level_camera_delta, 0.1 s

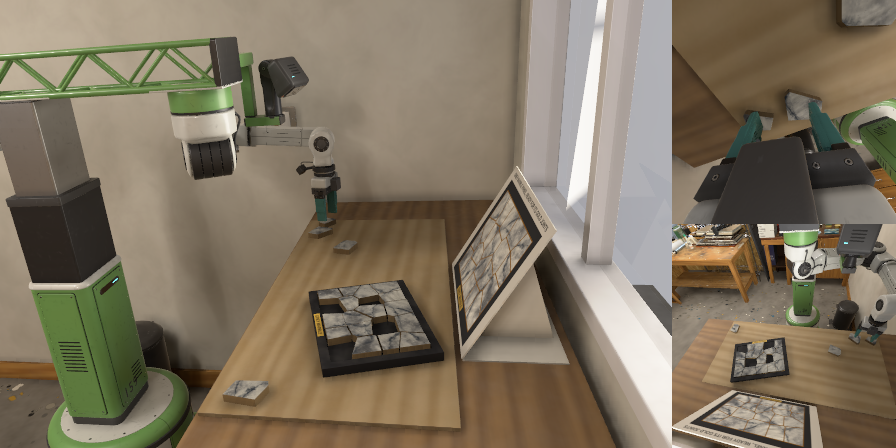R -65 533 1536, 0 100 0, -40 0 -92, 68. Base. Camera 605, -3 35 94, 100 7 0

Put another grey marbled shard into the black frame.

R495504545500507500500 B500500500
